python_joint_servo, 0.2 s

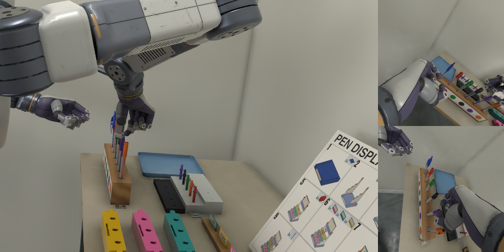R joints 109 17 -119 110 60 -49 86, 506 41 918, -5 5 -100, 91 41 -2, 6, tips 18 31 106, 18 60 108, 6 43 74, -10 40 65, -21 39 59. L joints 23 73 -47 101 164 -18 -23, 537 262 900, 12 -93 -34, -99 -13 0, 7, tips 18 -31 106, 18 -63 108, 6 -44 74, -10 -41 66, -22 -39 60. Torso joints 659. Camera -258 -826 1245, 73 64 -23, 68 -73 13
right.servo_j([1.897, 0.305, -2.072, 1.924, 1.044, -0.855, 1.509])
right.gripper.move(0.006)
right.move_thumb(0.018, 0.031, 0.106)
right.move_index(0.018, 0.060, 0.108)
right.move_middle(0.006, 0.043, 0.074)
right.move_ring(-0.010, 0.040, 0.065)
right.move_little(-0.021, 0.039, 0.059)
left.servo_j([0.396, 1.267, -0.813, 1.770, 2.858, -0.314, -0.393])
left.gripper.move(0.007)
left.move_thumb(0.018, -0.031, 0.106)
left.move_index(0.018, -0.063, 0.108)
left.move_middle(0.006, -0.044, 0.074)
left.move_ring(-0.010, -0.041, 0.066)
left.move_little(-0.022, -0.039, 0.060)
torso.move(0.659)

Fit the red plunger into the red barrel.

right.servo_j([1.915, 0.310, -2.062, 1.929, 1.071, -0.860, 1.493])
right.gripper.move(0.003)
right.move_thumb(0.018, 0.034, 0.106)
right.move_little(-0.021, 0.039, 0.060)
left.servo_j([0.395, 1.268, -0.812, 1.771, 2.859, -0.314, -0.394])
left.move_thumb(0.018, -0.031, 0.107)
left.move_little(-0.021, -0.039, 0.060)
